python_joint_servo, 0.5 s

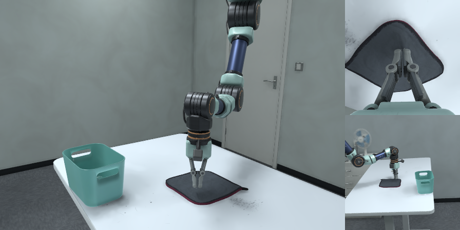R joints 22 23 79 0 -101 -23, 441 -178 44, 0 0 -100, 1 -100 0, 1. Torso joints 441. Base. Camera 1181 -188 420, -97 -8 -23, -9 100 0
arm.servo_j([0.382, 0.393, 1.384, -0.003, -1.772, -0.394])
arm.gripper.move(0.001)
torso.move(0.441)
base.move(0.000, 0.000, 0.000)

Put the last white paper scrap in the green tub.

arm.servo_j([0.548, 0.496, 1.421, -0.049, -1.793, -0.691])
arm.gripper.move(0.000)
